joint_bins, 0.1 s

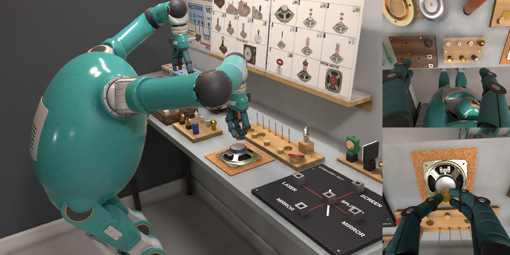R joints 102 94 -71 129 102 -84 -37, 398 -282 910, 0 0 -100, -9 100 1, 11, tips 0 -14 145, 12 13 146, -12 13 147. L joints 124 60 -60 121 -63 101 3, 361 90 1043, -1 0 -100, 0 -100 0, 126, tips 0 75 145, 12 -74 147, -12 -74 147. Torso joints 397. Base. Camera -201 -1517 1527, 31 87 -39, 92 -37 -10

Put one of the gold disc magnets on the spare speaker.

126 128 127 130 126 130 129 0 128 128 128 128 128 128 128 128 128 128 128 128 128 128 128 128 255 128 128 128 128 128 128 128 128 128 128 128 128 128
